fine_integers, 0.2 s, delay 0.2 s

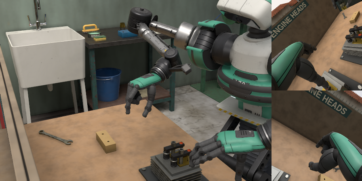R 481 -145 987, 41 10 -91, 90 -17 39, 32, tips 15 14 124, 15 79 125, 6 44 74, -10 41 66, -22 39 59. L 503 189 965, 24 -25 -94, -57 75 -35, 96, tips 15 12 123, 21 -106 124, 4 -106 125, -13 -107 122, -28 -104 102. Base. Camera 1060 577 1441, -58 -72 -38, -78 63 -2
48092,-14460,98736,21925,18833,5772,3211,1507,1435,12418,1506,7928,12548,636,4364,7424,-985,4064,6573,-2168,3899,5911,50308,18873,96540,-9529,27972,-4859,9600,1505,1196,12309,2112,-10564,12424,397,-10618,12530,-1257,-10691,12154,-2814,-10437,10222,0,0,0

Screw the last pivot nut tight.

done
